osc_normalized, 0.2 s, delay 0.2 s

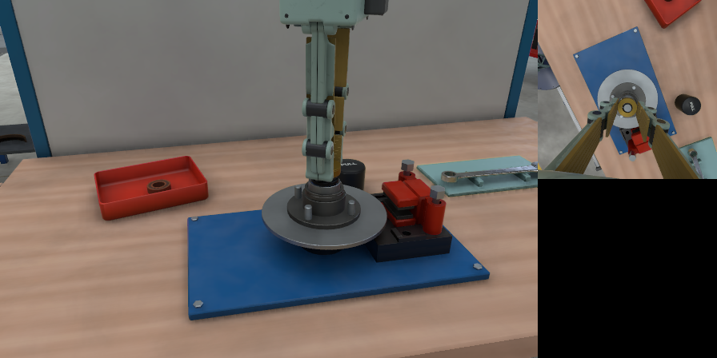R 651 -456 148, 0 0 -100, 87 -50 0, 40. Camera 144 -305 372, 89 -14 -44, -16 -99 -3

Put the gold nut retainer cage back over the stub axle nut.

[-0.001, 0.001, -0.005, 0.000, 0.000, 0.000, 0.34]
